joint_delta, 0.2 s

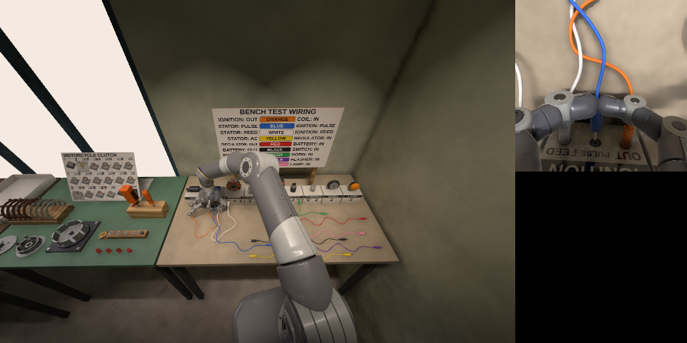R joints -3 69 32 70 -52 62 -58, 682 243 33, -5 2 -100, 16 99 2, 0, tips 0 -15 158, 30 126 156, 0 6 160, -30 128 153. Torso joints 832. Base. Camera 21 138 907, 71 -17 -68, -23 -97 0

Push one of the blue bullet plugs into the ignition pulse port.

R498508499482500508489500t500508496i500501499m500488493r500501501 B500500500
